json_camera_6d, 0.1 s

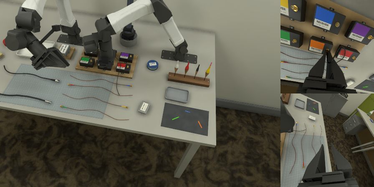R -302 -118 940, 67 73 14, -14 31 -94, 24. L -157 -161 1176, -4 58 82, 100 7 0, 7. Camera 928, 4 -58 -82
{"right": {"position": [-0.302, -0.118, 0.940], "rotation": [0.732, -0.607, -0.310, -0.144, 0.308, -0.941], "gripper": 0.024}, "left": {"position": [-0.157, -0.161, 1.176], "rotation": [0.056, -0.814, 0.578, 0.998, 0.071, 0.003], "gripper": 0.007}}

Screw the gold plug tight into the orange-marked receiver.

{"right": {"position": [-0.302, -0.118, 0.940], "rotation": [0.732, -0.607, -0.311, -0.143, 0.308, -0.940], "gripper": 0.024}, "left": {"position": [-0.157, -0.161, 1.176], "rotation": [0.470, -0.709, 0.526, 0.882, 0.407, -0.240], "gripper": 0.000}}
